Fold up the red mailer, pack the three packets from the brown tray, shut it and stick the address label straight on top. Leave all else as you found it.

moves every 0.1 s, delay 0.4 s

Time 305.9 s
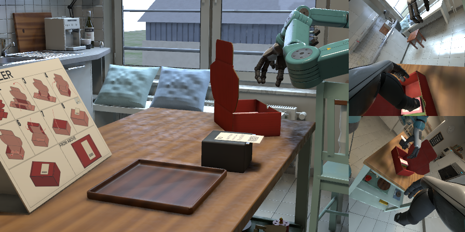C513 R604563754487599511435500424055t515512625i521581626m504582625e694521777 L582568677489599493556500417062t515492624i521415626m504415625e592546593

B492450541
B493457535
B494464529
B495472523
B497481516
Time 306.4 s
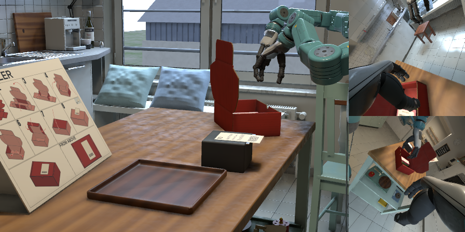C513 R591563769485599508450500413055t515512625i521581626m504582625e675521808 L584568689490599491570500429062t515492624i521415626m504415625e609546608

B498490508
hold
hold
hold
hold
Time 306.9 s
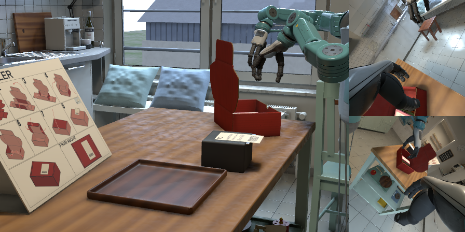C513 R585563775485599507457500410055t515512625i521581626m504582625e666521820 L583568695491599490576500435062t515492624i521415626m504415625e615546616

hold
R495500489499495504500t500494500i500506500m500506501 L498500479498505503500t500506500i500494500m500494500
R490500478499489507500t500489500i500512500m500511501 L495501457496509505500t500511500i500489500m500489500
R487500471499487508500t500487500i500513500m500513500 L493501446495511506500
R487501472499487509500i500508499 L493501447495511506500
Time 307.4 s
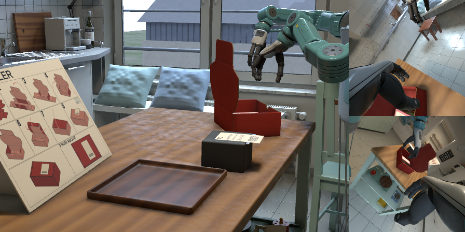C513 R585563775485599507457500410055t515512625i521581626m504582625e666521820 L584568695491599490576500434062t515492624i521415626m504415625e615546616

R488501474498487509500 L494501448495511506500
R488501474498487509500 L494502448495511506500
R487501473498487509500 L494502447495511506500
R487501473498488509500 L493501448495511506500
R487501473498488509500 L493500450495512506500
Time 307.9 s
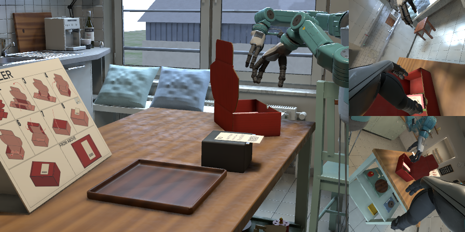C513 R578563762470595500478493403083t515498625i521595625m504596625e658522820 L580568669478596485562502421083t515502624i521404626m504404625e623547592

R487501473498487509500 L493500455496514507500
R487501474499487509500 L493500463497515508500
R487501474499487509500 L493499472498515509500
R487501474498487508500 L493499479499516510500
R486501474498487509500 L493499483499516510500
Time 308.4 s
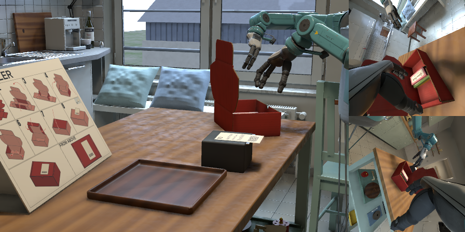C513 R571564747456589489503489401084t515497625i521596625m504596625e646523817 L575568643463591484542502409084t515503624i521404626m504404625e639545571

R487501474498487509500 L493498485499516509500
R487501474499487509500 L493498486499516509500
R486501474499488509500 L492498487500516510500
R486501473498488509500e476503485 L492498488500516510500
R487501474498487509500 L493498488499517509500
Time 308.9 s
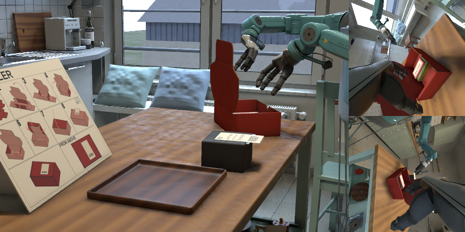C513 R563564733447581475528489405084t515497625i521596625m504596625e634525813 L571567632445583496514505401084t515503624i521404626m504404625e649544563

R486501474498487509500 L492497488499517509500e501501500
R486502474499487508500 L492498488500516510500
R486501474499488508500 L492498488500516510500
R487501474498488509500 L493499489499516509500
R487501475498488509500 L492498490499515509500
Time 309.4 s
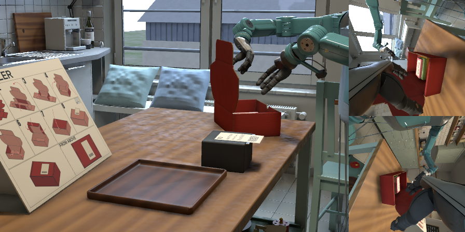C513 R555564718442571460551493414084t515497625i521596625m504596625e621528805 L566566626433573515483505401084t515503624i521404626m504404625e652545562

R492501485499492505500 L495499494500510506500
R497500494 L498500497
hold
hold
L500500500
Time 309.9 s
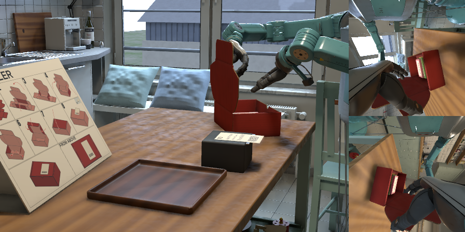C513 R549564705443562446568500427084t515497625i521596625m504596625e610533794 L562564622429562533458501409084t515503624i521404626m504404625e649548564

hold
hold
L501500499
hold
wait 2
R486500495 L486500500
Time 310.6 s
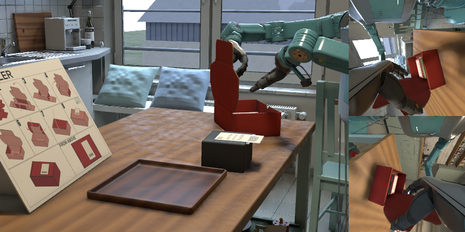C513 R549564705443562446568500427084t515497625i521596625m504596625e610533794 L562564621429562533458500409084t515503624i521404626m504404625e649548564

R473500490 L472500500
R468501486 L465501501
R472500485e483498474 L468500503
R484499483 L479499510
R495499482 L489499515
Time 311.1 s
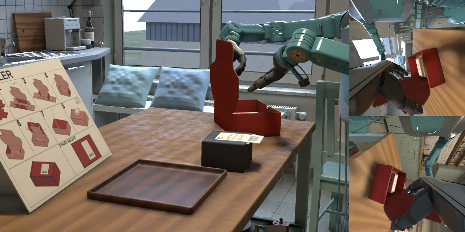C513 R543564703443562446569500427084t515497625i521596625m504596625e607533790 L557564621429562533458500409084t515503624i521404626m504404625e645548568

R500500488 L496500511
hold
hold
hold
Rt500502500i500496500m500497500 Lt500497500i500502500m500503500
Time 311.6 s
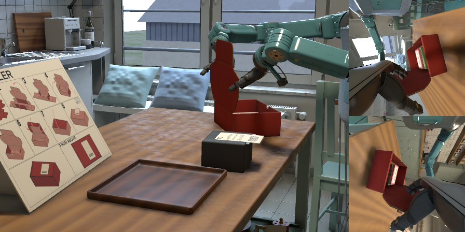C513 R536564696443562446569500427084t515497625i521596625m504596625e600533780 L547564626429562533458500409084t515503624i521404626m504404625e636547575

Rt500504500i500494500m500495500 Lt500495500i500504500m500505500
R500500499i500494500m500495500 Lt500495500m500505500
Rt500503500i500494500m500495500 L500500501t500495500i500504500m500505500
Rt500503500i500494500m500495500 Lt500495500i500504500m500505500
Rt500503500i500494500m500495500 Lt500495500i500504500m500505500
Rt500503500i500494500m500495500 Lt500496500i500504500m500505500
